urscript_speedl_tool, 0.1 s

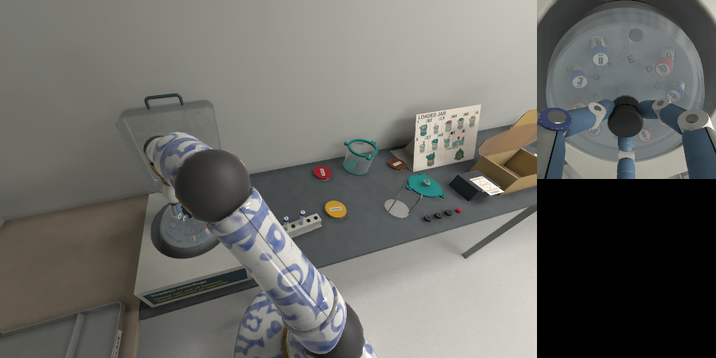R -267 579 425, 1 100 0, 75 0 -66, 26, tips 0 -22 146, 18 11 146, -17 10 146. Base. Camera 770, 0 71 70, 100 0 0

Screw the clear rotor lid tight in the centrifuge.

speedl(in_tool([0.000, 0.000, -0.010, -0.03, 0.00, 0.09]), a=5)
rq_move(235)
set_thumb([-0.005, -0.120, 0.060])
set_index([0.124, 0.086, 0.080])
set_middle([-0.116, 0.081, 0.075])
set_base([0.000, 0.000, 0.00])
